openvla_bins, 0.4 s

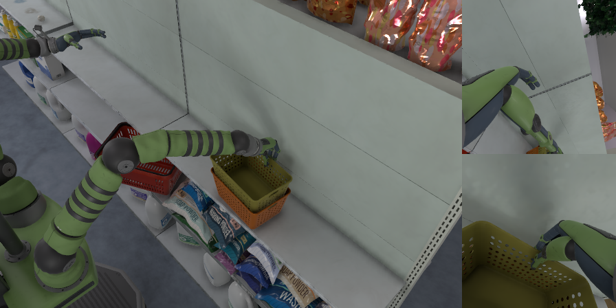R 136 31 1525, 17 61 78, 78 -56 27, 0, tips 16 35 147, 24 48 144, 6 49 144. L -559 -453 1635, 90 22 -37, -42 58 -69, 118, tips 15 27 141, 23 -110 144, 6 -110 144. Camera 1658, -1 -70 -72

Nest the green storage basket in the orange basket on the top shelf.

128 137 136 128 128 128 0 128 128 128 128 128 128 128 128 128 128 128 128 128 128 128 255 128 128 128 128 128 128 128 128 128
